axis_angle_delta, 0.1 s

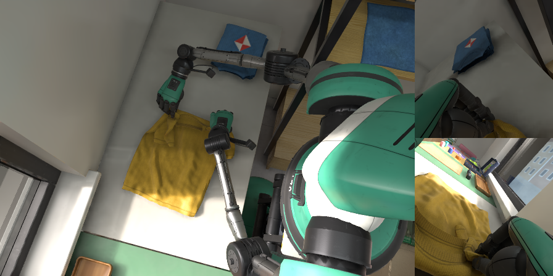R 490 -259 62, 8 36 -93, 20 91 37, 0, tips 19 42 124, 22 57 127, 4 46 125, -13 47 122, -28 49 109. L 288 -249 58, 1 -12 -99, -7 99 -12, 0, tips 16 -41 124, 22 -52 126, 4 -48 125, -12 -47 122, -28 -49 109. Base. Camera 247 195 1199, 8 -32 -94, -97 -24 0

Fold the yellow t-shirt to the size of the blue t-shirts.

right position: 0.0 -1.7 -1.3; rotation: -0.87 -0.21 0.45 1.1; thumb: 0.3 4.5 -3.0; index: -0.4 -3.3 -1.7; middle: 0.1 -1.1 -0.7; ring: 0.0 0.0 0.0; little: 0.0 0.0 0.0
left position: 0.0 -1.7 -1.4; rotation: 0.97 0.25 0.00 0.5; thumb: 0.7 -4.3 -2.9; index: -0.5 2.9 -1.6; middle: 0.1 1.2 -0.7; ring: 0.0 -0.1 0.0
base: 0.0 0.0 0.0
